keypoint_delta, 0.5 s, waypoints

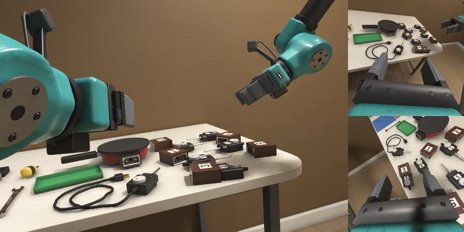R 178 68 654, -87 50 3, 9 11 99, 72. L -112 44 351, 13 26 96, 99 -3 -12, 78. Camera 267, -1 15 99, 100 10 0

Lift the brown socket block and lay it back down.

R475500484554561484526541485 L489536634588527396632512497
